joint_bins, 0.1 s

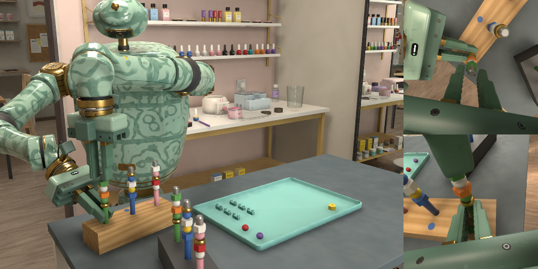R joints 82 13 -78 70 -108 36 -25, 659 99 68, 39 77 -50, 89 -45 1, 10. L joints 110 4 -89 37 134 -120 55, 665 102 159, -1 0 -100, 33 94 0, 21. Torso joints 228. Base. Camera 1378 374 410, -97 -9 -23, -9 100 -1

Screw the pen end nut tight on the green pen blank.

128 128 128 128 128 128 128 20 129 129 125 131 131 129 148 49 128 128 128 128
